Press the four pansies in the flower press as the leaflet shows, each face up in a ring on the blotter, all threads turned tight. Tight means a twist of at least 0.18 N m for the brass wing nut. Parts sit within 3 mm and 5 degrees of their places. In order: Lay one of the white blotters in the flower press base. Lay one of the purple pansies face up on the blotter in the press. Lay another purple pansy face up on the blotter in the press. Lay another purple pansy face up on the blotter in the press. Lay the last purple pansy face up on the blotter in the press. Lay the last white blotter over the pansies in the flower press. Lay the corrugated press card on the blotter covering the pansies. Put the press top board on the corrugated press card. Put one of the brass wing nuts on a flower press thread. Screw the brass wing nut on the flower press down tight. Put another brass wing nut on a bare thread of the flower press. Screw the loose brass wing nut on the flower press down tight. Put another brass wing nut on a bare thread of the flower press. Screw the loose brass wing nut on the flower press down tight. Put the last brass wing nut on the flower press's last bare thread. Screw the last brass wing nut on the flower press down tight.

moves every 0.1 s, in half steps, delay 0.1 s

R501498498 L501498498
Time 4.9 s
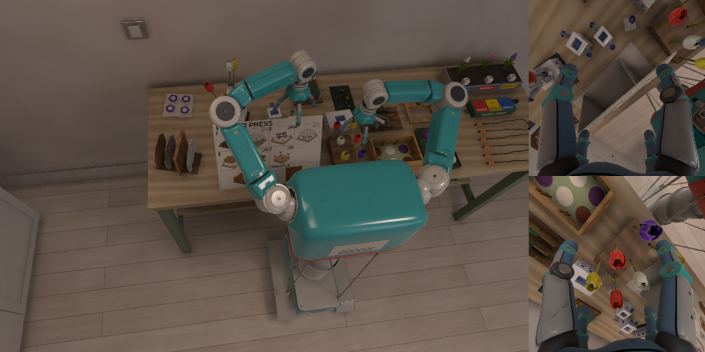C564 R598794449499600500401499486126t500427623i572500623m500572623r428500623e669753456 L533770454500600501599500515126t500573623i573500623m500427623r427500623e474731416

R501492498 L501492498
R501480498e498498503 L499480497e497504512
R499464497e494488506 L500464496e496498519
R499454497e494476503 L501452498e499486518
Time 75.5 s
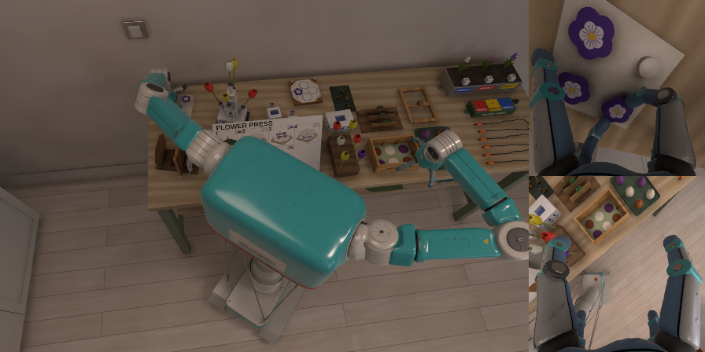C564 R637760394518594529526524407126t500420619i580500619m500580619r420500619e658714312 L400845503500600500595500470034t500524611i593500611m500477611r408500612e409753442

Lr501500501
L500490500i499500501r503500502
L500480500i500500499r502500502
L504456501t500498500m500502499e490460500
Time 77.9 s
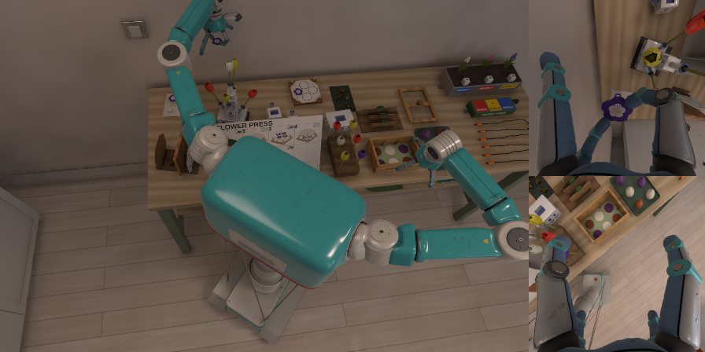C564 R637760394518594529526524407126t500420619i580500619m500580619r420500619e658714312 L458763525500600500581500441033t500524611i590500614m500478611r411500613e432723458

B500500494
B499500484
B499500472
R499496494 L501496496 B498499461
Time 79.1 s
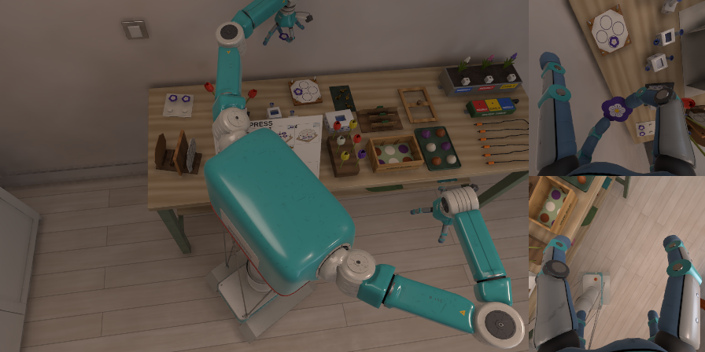C564 R643760342528594520486524404126t500420619i580500619m500580619r420500619e628714259 L534763535500600500550500413033t500524611i590500614m500478611r411500613e483723485

B495483421
B496480427
B495477433
B495475442
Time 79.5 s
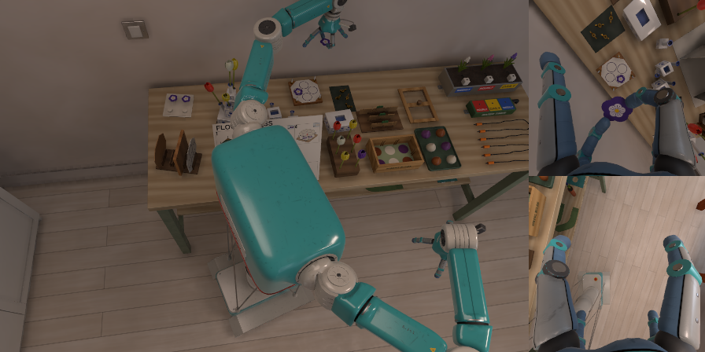C564 R638760315532594513465524410126t500420619i580500619m500580619r420500619e606713237 L574763527500600500529500404033t500524611i590500614m500478611r411500613e514723490

B495473451
L498498500 B496471461
B496469473
L500498500 B495468485
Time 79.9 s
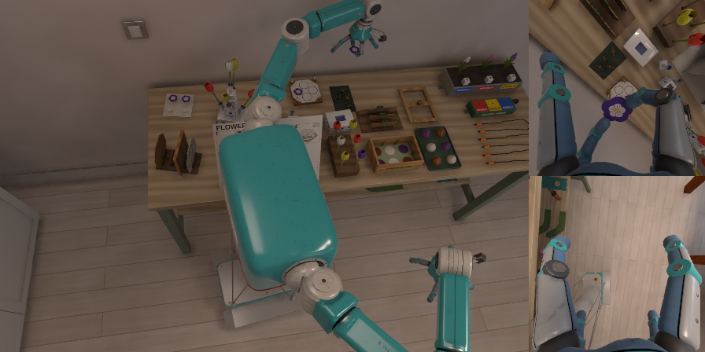C564 R633760300533594509453524415126t500420619i580500619m500580619r420500619e591713228 L598763519500600500517500401033t500524611i590500614m500478611r411500613e533723491

R498498502 B495467494
L490496501
hold
R500498500
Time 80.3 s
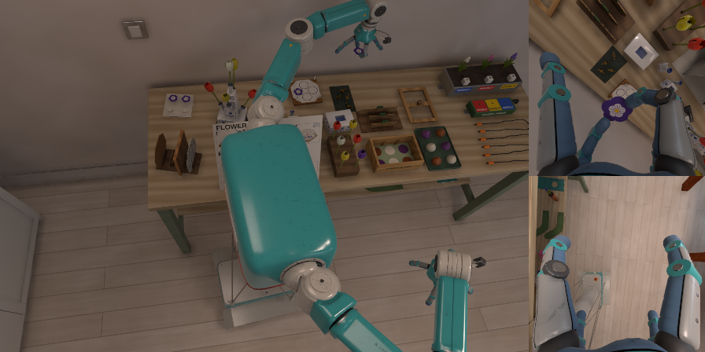C564 R633760300533594508453524415126t500420619i580500619m500580619r420500619e590714227 L598763519500600500516500401033t500524611i590500614m500478611r411500613e533723491

hold
hold
hold
hold
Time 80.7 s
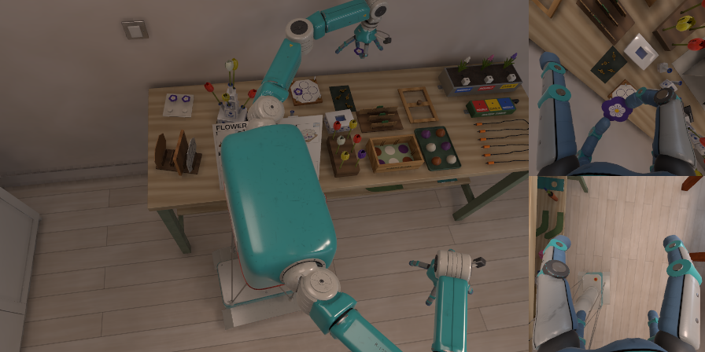C564 R633760300533594508453524415126t500420619i580500619m500580619r420500619e590714227 L598763519500600500516500401033t500524611i590500614m500478611r411500613e533723491

hold
hold
L483520508 B500500500
L466548518
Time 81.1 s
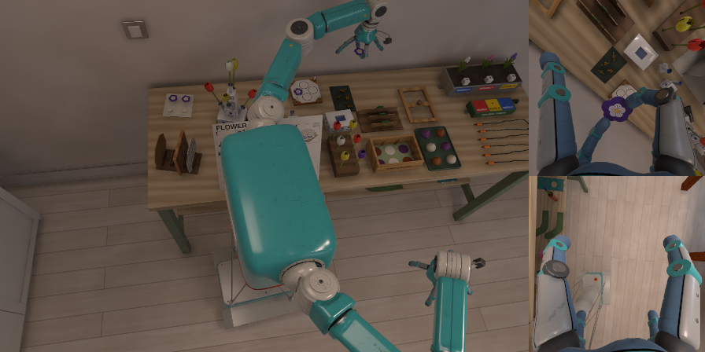C564 R633760300534594508453524415126t500420619i580500619m500580619r420500619e590714228 L597765520500600500516500401033t500524611i590500614m500478611r411500613e532724491

L451572529
R494496499 L439586533500502500500
L431590534
R498496500 L431594536500502498500
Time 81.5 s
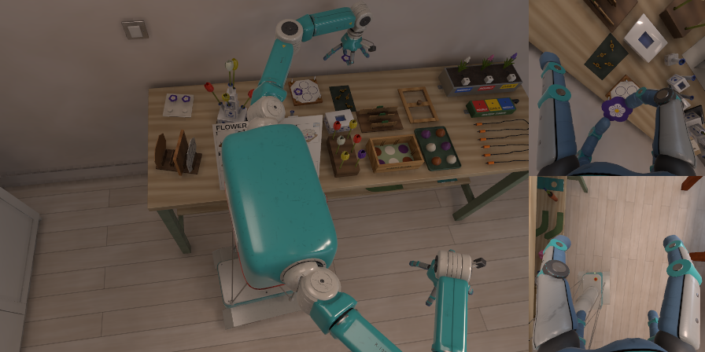C564 R632760299534594508453524415126t500420619i580500619m500580619r420500619e589714227 L585783526500600500515500401033t500524611i590500614m500478611r411500613e521729495

L436596537
L435596535498502500500
R498498498 L433594535
L433592536500502500500
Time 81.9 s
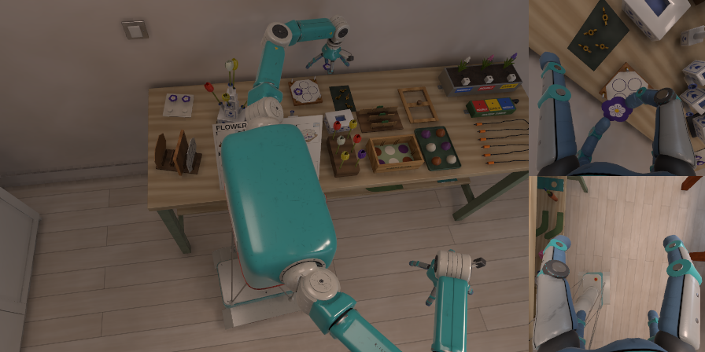C564 R632760300533594508452524415126t500420619i580500619m500580619r420500619e589714227 L571805535500600500513500401033t500524611i590500614m500478611r411500613e512735496

L435594535
L437596533500502500500
L447594528
L458588523502502500500
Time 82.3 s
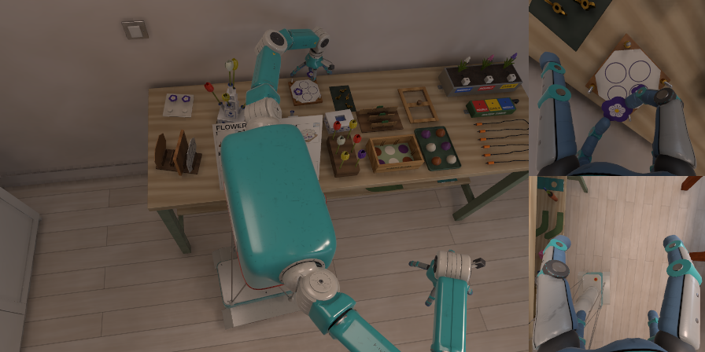C564 R632760300533594508453524415126t500420619i580500619m500580619r420500619e589714227 L558826542500600499512499401033t500524611i590500614m500478611r411500613e510745496

L477574511
L490556503
L498528500500500500500
L500506500
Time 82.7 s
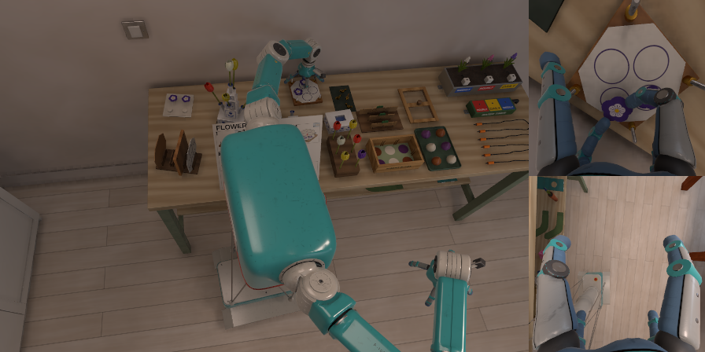C564 R632760300533594508452524415126t500420619i580500619m500580619r420500619e589714227 L555839543500600500511500401033t500524611i590500614m500478611r411500613e512753495

hold
hold
hold
hold
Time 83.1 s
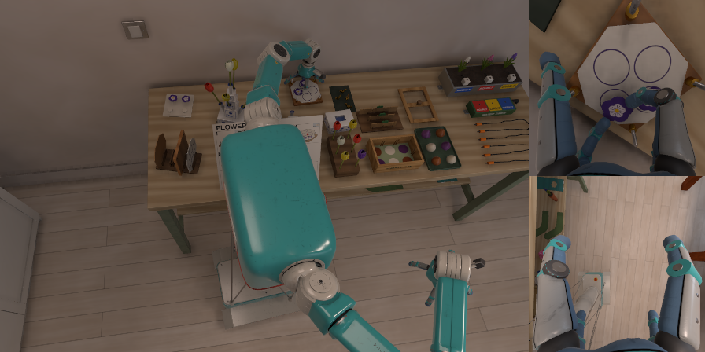C564 R632760300533594508452524415126t500420619i580500619m500580619r420500619e589714227 L555839543500600500511500401033t500524611i590500614m500478611r411500613e513753495

L500512500500492500500
L502526502500486500500t500499499i502500499
L502520500500490500500i501500500m500501500
Lt500501500m500499500
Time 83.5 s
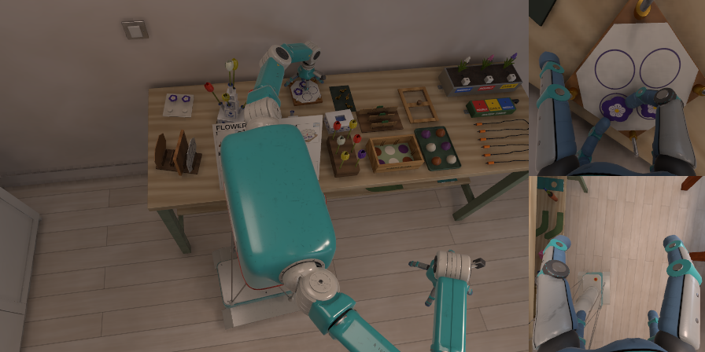C564 R632760300533594508453524415126t500420619i580500619m500580619r420500619e589714227 L556843544500600500518500402033t500524611i591500613m500478611r411500613e515757493

Lt500502500m500498500
Lt500504500m500496500
Lt500505500i503500497m500493500r497500498
L500498500t500504500i504500496r496500497
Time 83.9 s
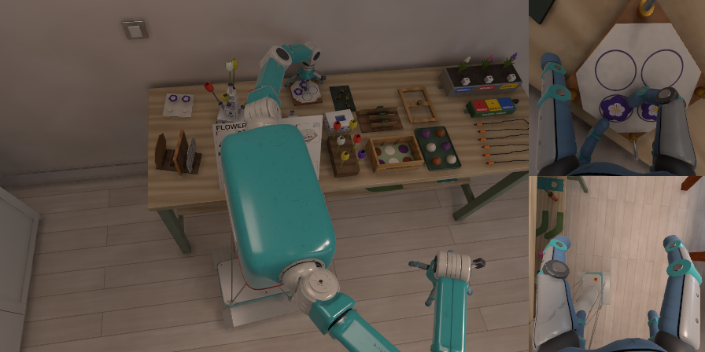C564 R632760300533594508453524415126t500420619i580500619m500580619r420500619e589714227 L556843544500600500518500402040t500527611i590500614m500474611r410500613e515757493

Li503500497r496500497
Li504500497r496500497
hold
Lr498500498
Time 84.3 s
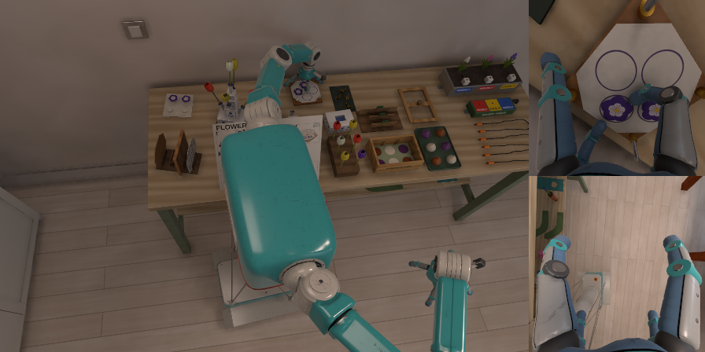C564 R632760300533594508452524415126t500420619i580500619m500580619r420500619e589714227 L556843544500600500518500402046t500530611i591500613m500470611r405500610e515757493

Li503500497r499500499
Li503500497
L498492500t500501500i503500497m500499500
L498468500
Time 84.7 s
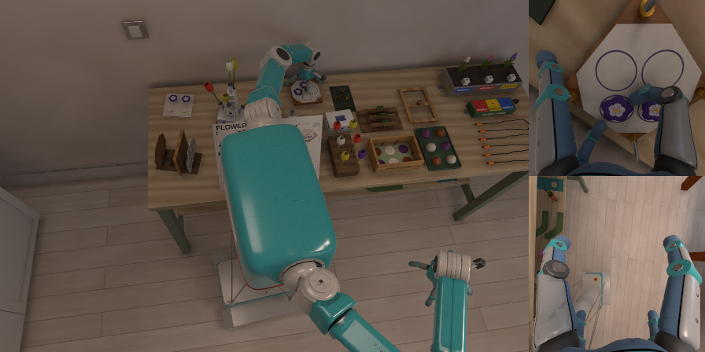C564 R632760300533594508453524415126t500420619i580500619m500580619r420500619e589714227 L556842544500600500518500402047t500530611i593500612m500470611r404500608e515757494

L504438498m500499500
L523414487
L542402477500502500500
L559398467500504500500
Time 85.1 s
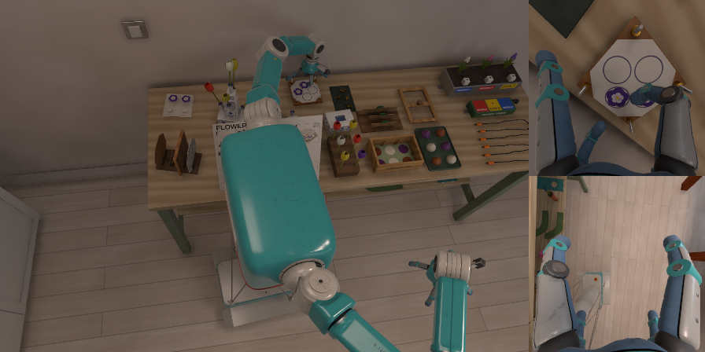C564 R632760300534594508452524415126t500420619i580500619m500580619r420500619e589714227 L559829542500600500518500402048t500531611i593500612m500469612r404500608e511748496

L568398462500506500500
L572400462498506500500
L572400462498506500500
L572400460500506500500
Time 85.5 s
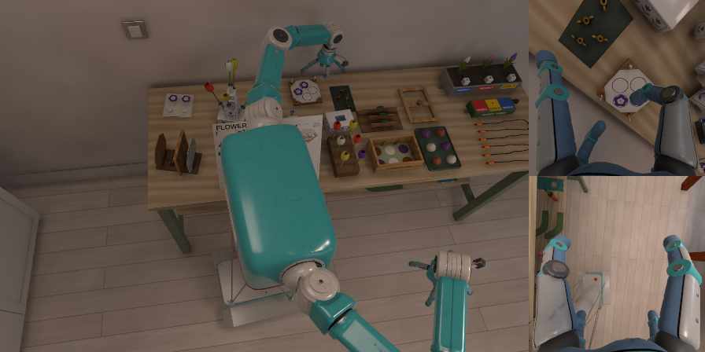C564 R632760300533594508452524415126t500420619i580500619m500580619r420500619e589714227 L574807534500600500514500401048t500531611i593500612m500469612r404500608e514738496

L572400460500506500500
L572398460500506500500
L570400460500506500500
L570400462500504500500
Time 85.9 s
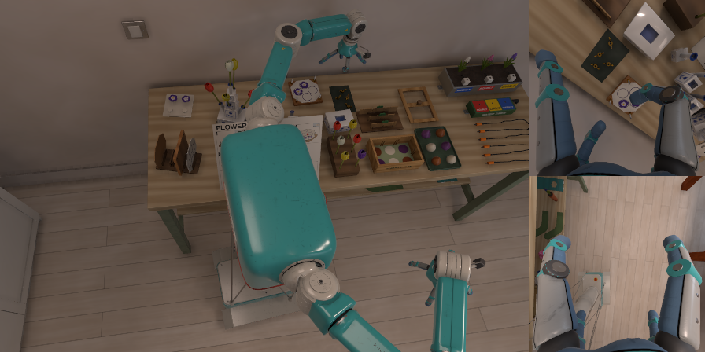C564 R632760300533594508453524415126t500420619i580500619m500580619r420500619e589714227 L590785525500600500509500400048t500531611i593500612m500469612r404500608e523732494

L568404462500504500500
L555422470500504500500
L538444478
L517470490500502500500
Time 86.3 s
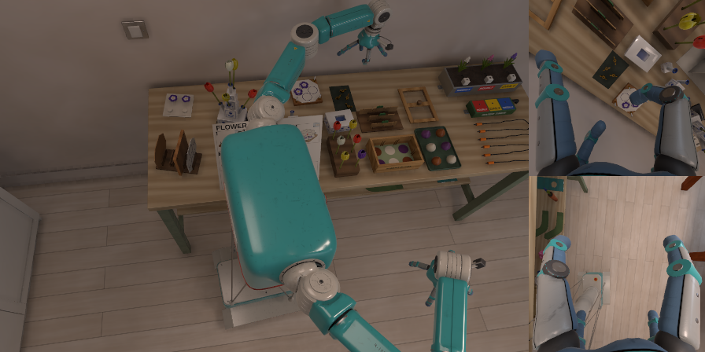C564 R632760300533594508452524415126t500420619i580500619m500580619r420500619e589714227 L604767518500600500506500400048t500531611i593500612m500469612r404500608e537726489

L504490498
hold
hold
hold
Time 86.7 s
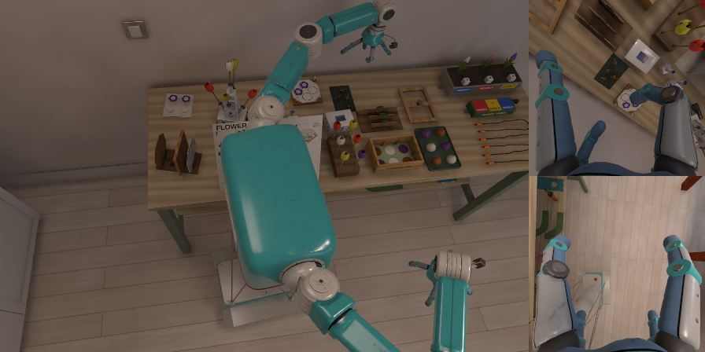C564 R632760300533594508453524415126t500420619i580500619m500580619r420500619e589714227 L605765517500600500505500400048t500531611i593500612m500469612r404500608e541725487

B500500507
B500500518
B499500530
R496496502 L494496501 B498501541
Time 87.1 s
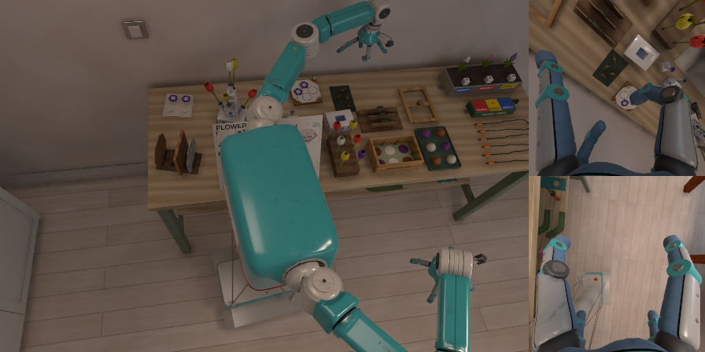C564 R634760303533594509456524414126t500420619i580500619m500580619r420500619e592714229 L599765520500600500509500400048t500531611i593500612m500469612r404500608e537725488

L494496500 B499503551
R500498502 B499504560
L500500504 B499505568
B498507574
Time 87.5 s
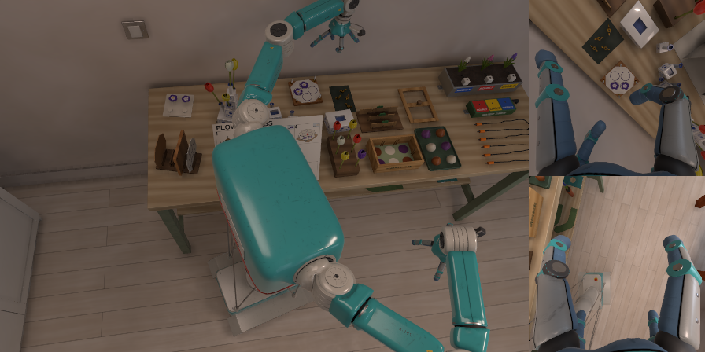C564 R640760325531594515472524407126t500420619i580500619m500580619r420500619e615714245 L565765531500600500527500404048t500531611i593500612m500469612r404500608e509725488

B498510575
B498512574
R500498502 L500498500500498500500 B499514574
B500516572
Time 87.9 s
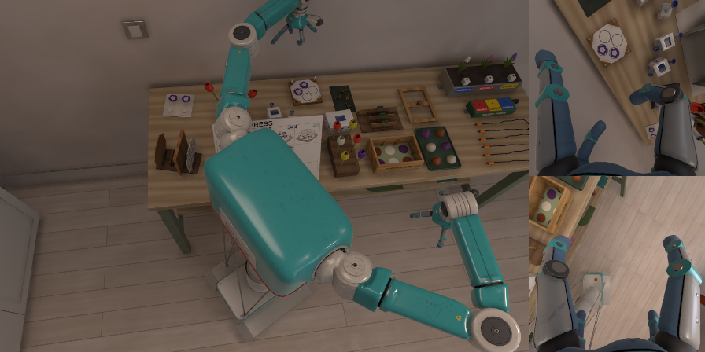C564 R642760348527594521490524403126t500420619i580500619m500580619r420500619e630714261 L530765536500600500545500411048t500531611i593500612m500469612r404500608e486725484

B501518566
B501521555
B502523543
L503498499 B502524531
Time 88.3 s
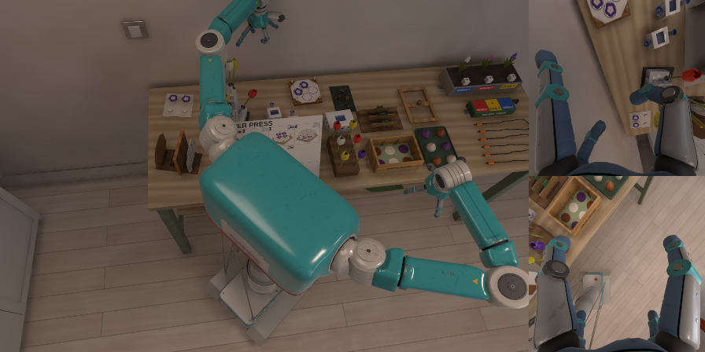C564 R641760371523594526509524403126t500420619i580500619m500580619r420500619e645714285 L495765534500600500562500421048t500531611i593500612m500469612r404500608e460725474

R501498498 B501526516
L505498499500502500500
hold
R496496495
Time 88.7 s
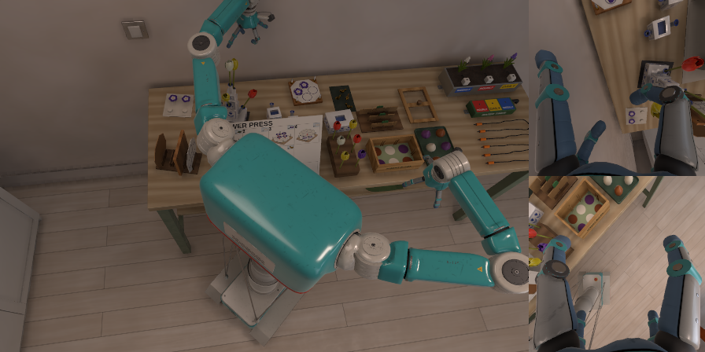C564 R640760376522594527513524404126t500420619i580500619m500580619r420500619e650714293 L488765533500600500565500424048t500531611i593500612m500469612r404500608e454725471

hold
hold
hold
hold
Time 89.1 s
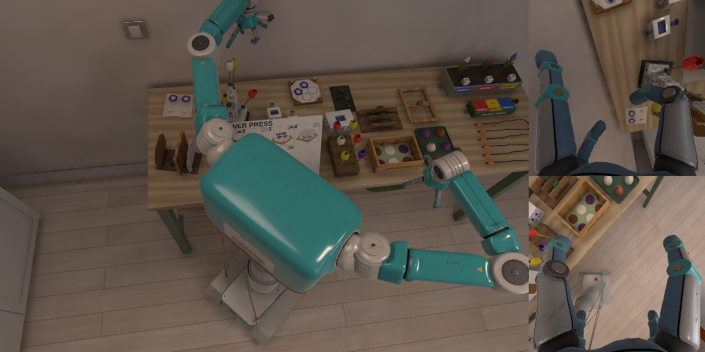C564 R640760376522594527513524404126t500420619i580500619m500580619r420500619e650714293 L487765533500600500565500424048t500531611i593500612m500469612r404500608e454725471

hold
L468502495 B500500500
L437508493
L404514489500498500500
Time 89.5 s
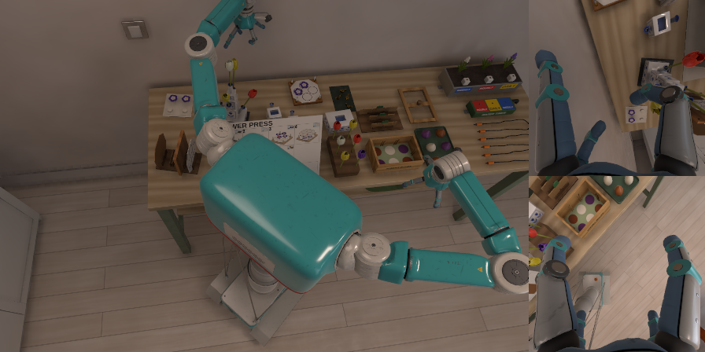C564 R640760376522594527513524404126t500420619i580500619m500580619r420500619e650714293 L483766533500600500565500424048t500531611i593500612m500469612r404500608e451725470

L387518486
L380524487500496500500
L386532488500494500500
L398552488500492500500
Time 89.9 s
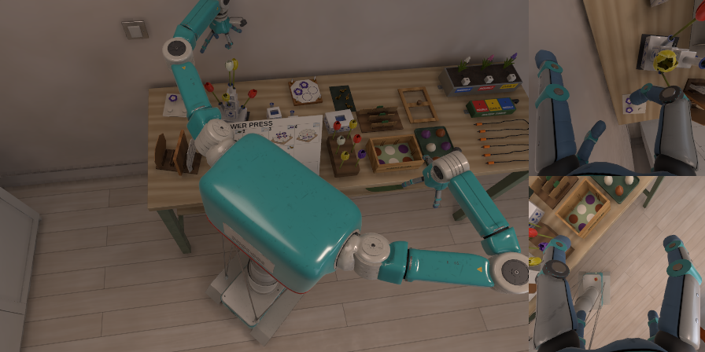C564 R640760376522594527513524404126t500420619i580500619m500580619r420500619e650714293 L456772530500600500567500426048t500531611i593500612m500469612r404500608e431725463

R499498497 L410574483500492500500
L423592480500494500500
L436600478500494500500
L443604475500494500500
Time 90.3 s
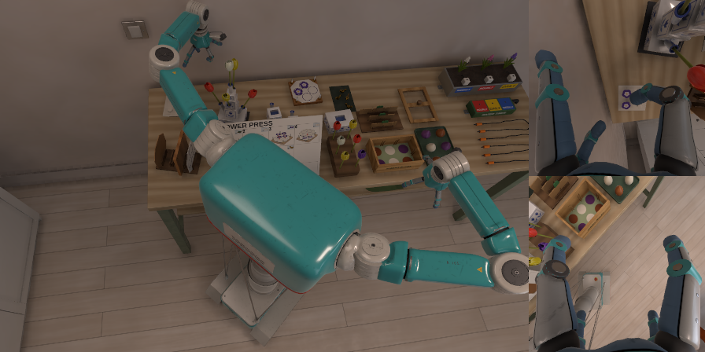C564 R640760376522594527513524404126t500420619i580500619m500580619r420500619e650714293 L439791526500600500571500429048t500531611i593500612m500469612r404500608e421728457

L443604475500492500500
L443604475501492498500
L443604475501494498500
L443602475500494500500
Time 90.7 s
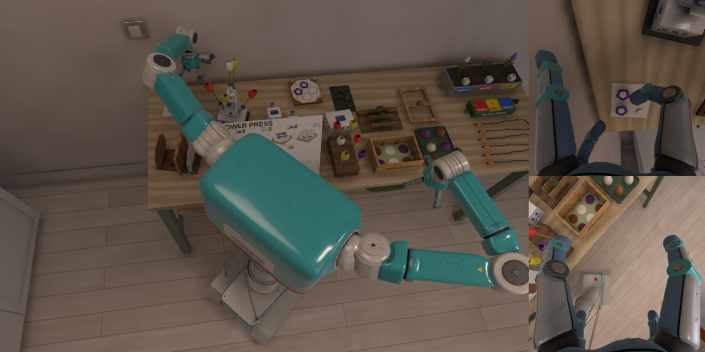C564 R640760376522594527513524404126t500420619i580500619m500580619r420500619e650714293 L428812522500600500574500433048t500531611i593500612m500469612r404500608e418732455

L445598479500494500500
L456580483500494500500
L469556486
L484526492
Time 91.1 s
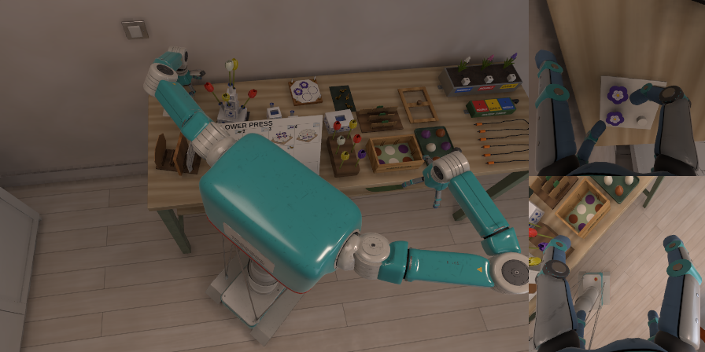C564 R640760376522594527513524404126t500420619i580500619m500580619r420500619e650714293 L417833518500600500577500436048t500531611i593500612m500469612r404500608e417745454

hold
L500496500
hold
hold
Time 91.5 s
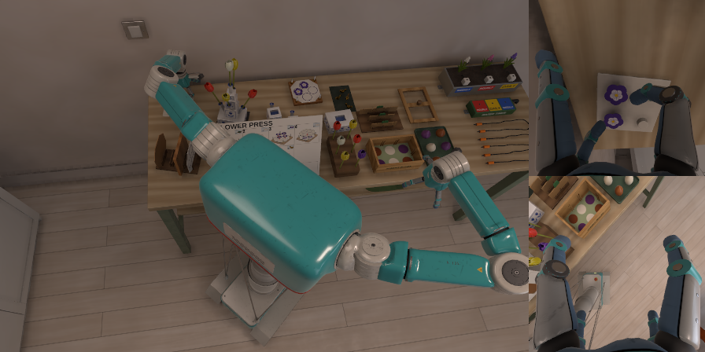C564 R640760376522594527513524404126t500420619i580500619m500580619r420500619e650714293 L416834517500600500577500436048t500531611i593500612m500469612r404500608e417745454

hold
hold
hold
hold
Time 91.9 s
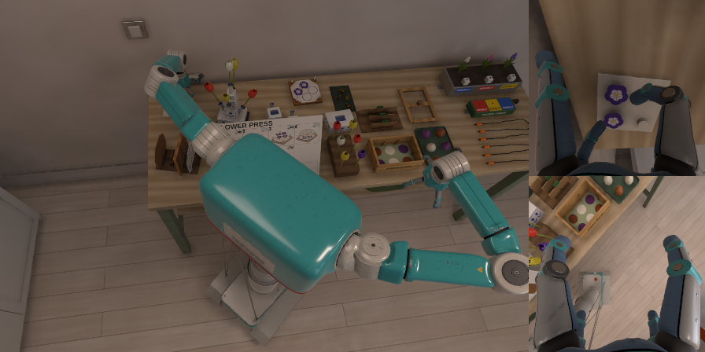C564 R640760376522594527513524404126t500420619i580500619m500580619r420500619e650714293 L416834517500600500577500436048t500531611i593500612m500469612r404500608e417745454

hold
L501524498
L503550499
L503552499
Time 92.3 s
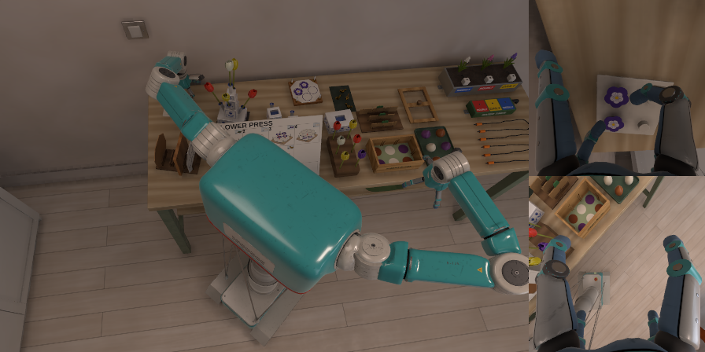C564 R640760376522594527513524404126t500420619i580500619m500580619r420500619e650714292 L416838517500600500577500436048t500531611i593500612m500469612r404500608e418747454

L500536500t500497500m500504500
R500496500 L498518496502498501500t500496500m500505500
L498504496m500505500
L498498499500500500500t500497500m500506500
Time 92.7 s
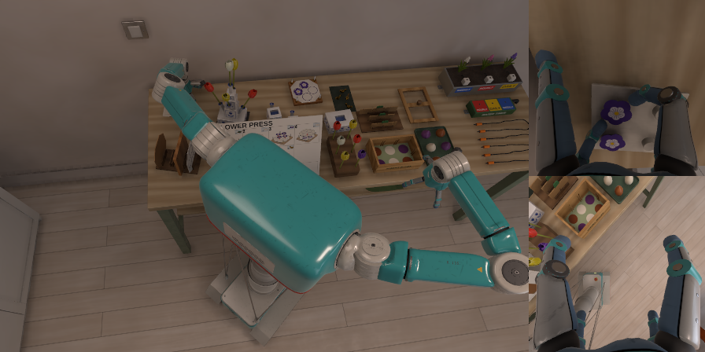C564 R640760376522594527513524404126t500420619i580500619m500580619r420500619e650714293 L416845517500600500577500437042t500528611i593500612m500472612r404500608e421754455

R498498499 Lt500494500m500506500
Lt500494500m500506500
Lt500500499m500501499
Lt500500499i502500498m500503498r502500502
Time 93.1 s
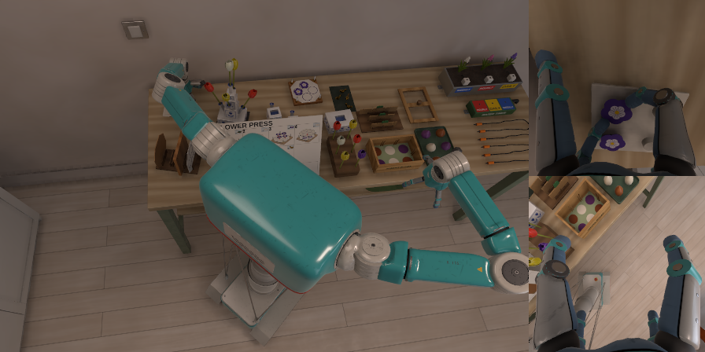C564 R640760376522594527513524404126t500420619i580500619m500580619r420500619e650714293 L417845517500600500577500436034t500524612i593500611m500476612r404500608e421754455

L498498499i501500499
Lt500498499r503500503
Li501500499r504500503
Lr504500503
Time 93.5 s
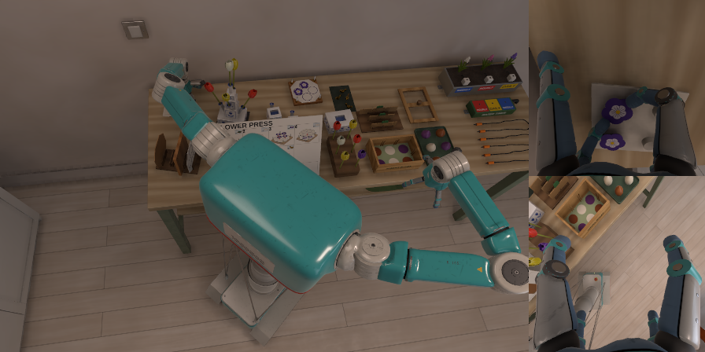C564 R640760376522594527513524404126t500420619i580500619m500580619r420500619e650714293 L416845517500600500577500436034t500525611i592500613m500477611r406500611e421754455

hold
hold
L500492500
L500482500
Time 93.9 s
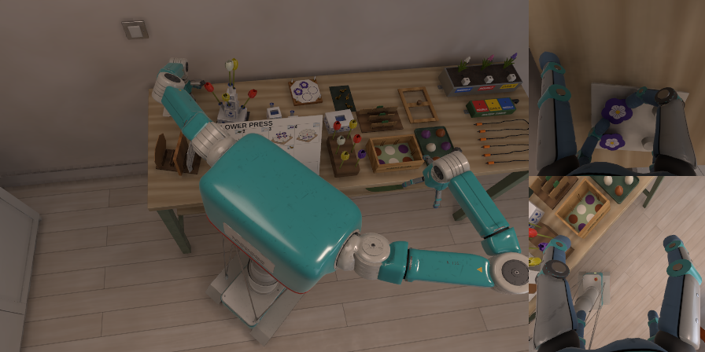C564 R640760376522594527513524404126t500420619i580500619m500580619r420500619e650714293 L416845517500600500577500436034t500524611i591500613m500477611r409500613e421754455

L502460501
L504438505
L518414517
L532398528
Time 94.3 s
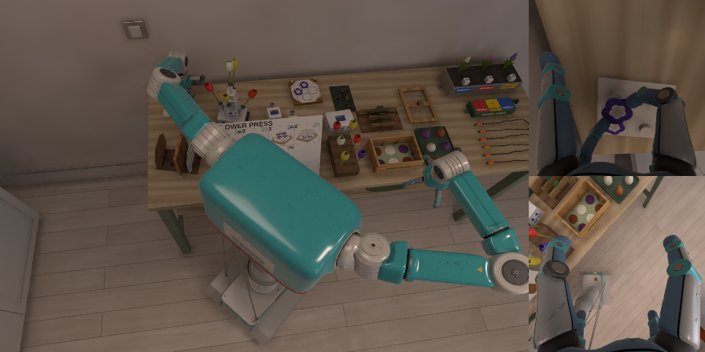C564 R640760376522594527513524404126t500420619i580500619m500580619r420500619e650714293 L417835518500600500577500436034t500524611i591500613m500477611r409500613e418748455

L542392532500506500500
L547392530500514500500
L549392527500526500500
L553392525500538500500
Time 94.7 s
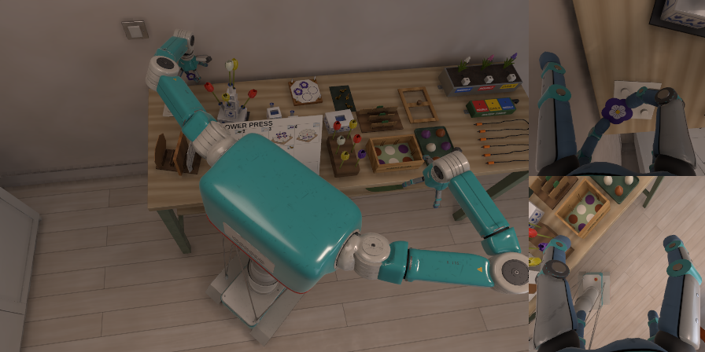C564 R640760376522594527513524404126t500420619i580500619m500580619r420500619e650714293 L427811525500600501572500431034t500524611i591500613m500477611r409500613e419737456

L559396521500542500500e523464516
L567402517498544499500
L578408509498544499500
L587416506500546500500
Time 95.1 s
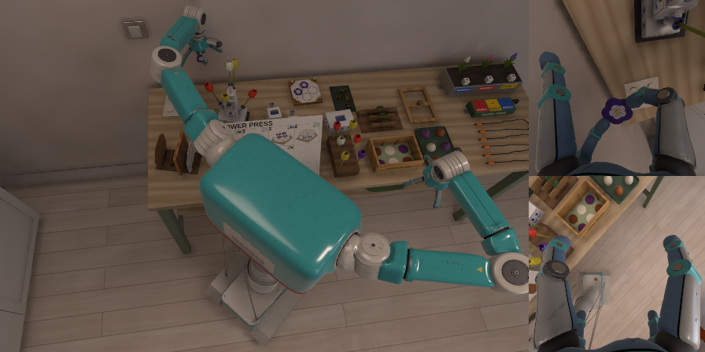C564 R640760376522594527513524404126t500420619i580500619m500580619r420500619e650714293 L443787530500600500543500410034t500524611i591500613m500477611r409500613e425728460

L592422501500546500500
L594424498500544500500
L593426500500542500500
L589430499500540500500
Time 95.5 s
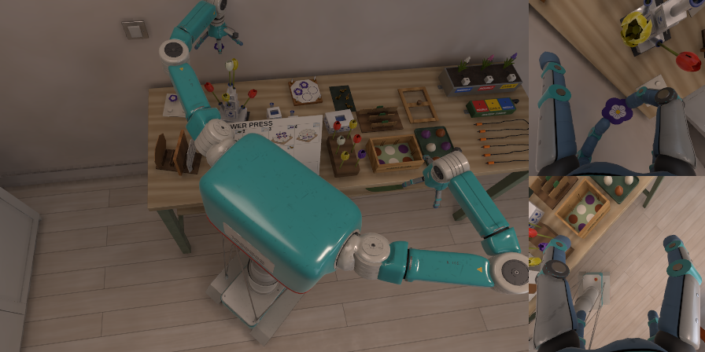C564 R640760376522594527513524404126t500420619i580500619m500580619r420500619e650714293 L461773530500600500514500401034t500524611i591500613m500477611r409500613e431726463

L571442498500532500500
L550458497500520500500
L524478498500510500500
hold
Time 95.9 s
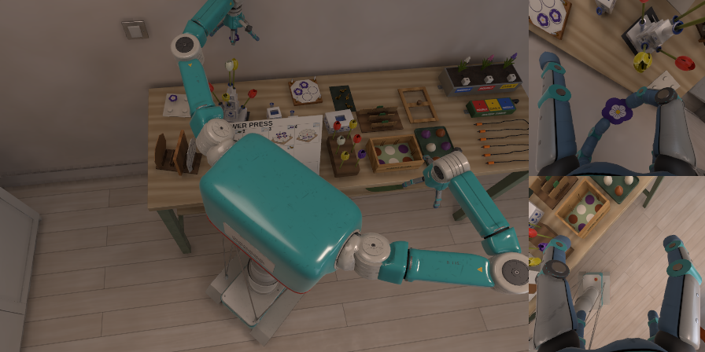C564 R640760376522594527513524404126t500420619i580500619m500580619r420500619e650714293 L476762530499600500492500400034t500524611i591500613m500477611r409500613e442723467

L498498499
hold
B500500499
B500500494
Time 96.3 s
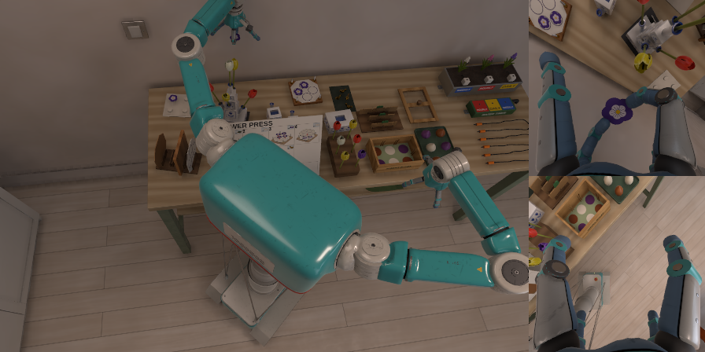C564 R640760376522594527513524404126t500420619i580500619m500580619r420500619e650714293 L476762530500600500492500400034t500524611i591500613m500477611r409500613e442723467

B499500483
B499500471
R498496495 L500496496 B499499460
R500498496 B499498450
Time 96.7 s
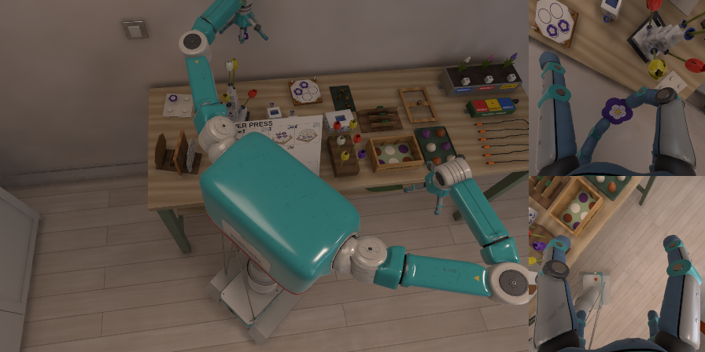C564 R641760367524594525506524403126t500420619i580500619m500580619r420500619e645714283 L489762532500600500485500401034t500524611i591500613m500477611r409500613e451723473

L504500502 B498497440
L504498500 B498495432
B498493428
B498491425
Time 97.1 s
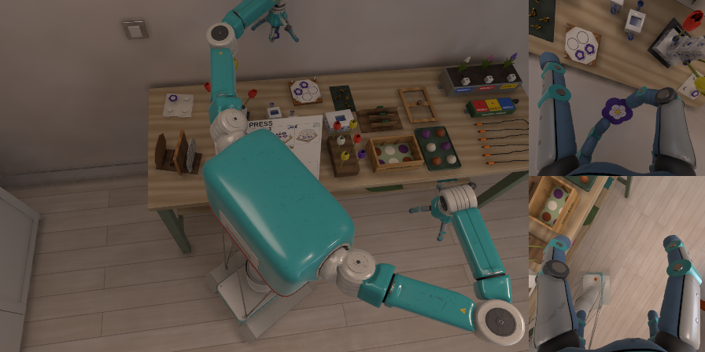C564 R642760343528594520487524404126t500420619i580500619m500580619r420500619e629714260 L524762535500600500466500406034t500524611i591500613m500477611r409500613e475723484

R501498498 L502500501 B498489422
B498487423
B497484429
B496482436
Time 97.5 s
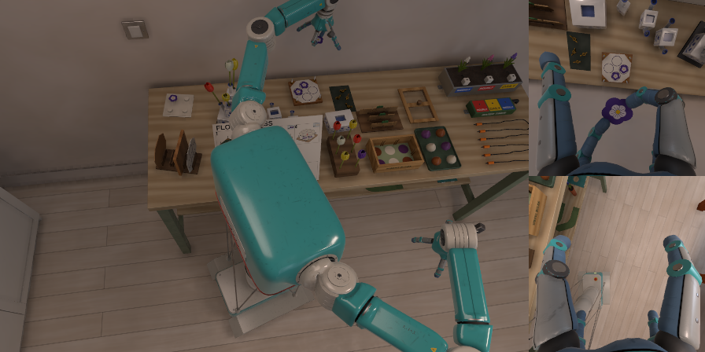C564 R638760318532594514468524409126t500420619i580500619m500580619r420500619e611714242 L563762530500600500448500415034t500524611i591500613m500477611r409500613e501723490

B496479442
L498496500 B496476450
R502500500 B495475458
B495473470
